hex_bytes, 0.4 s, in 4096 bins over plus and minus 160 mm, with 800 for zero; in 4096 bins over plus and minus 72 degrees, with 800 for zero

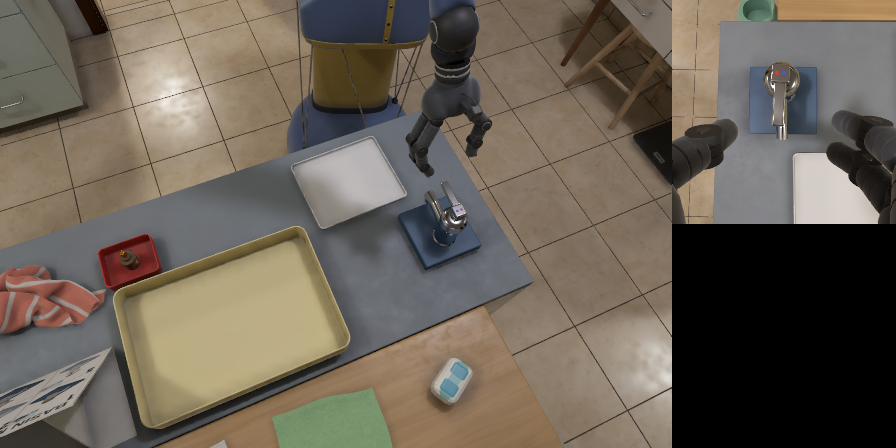R 256 811 535, 16 93 -33, -94 4 -35, 79, tips 0 -52 176, 15 50 178, -15 50 178. Camera 1872, 3 90 42, 100 -4 0

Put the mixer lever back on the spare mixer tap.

67E84261883793D80C7A7800800800800800800800800800
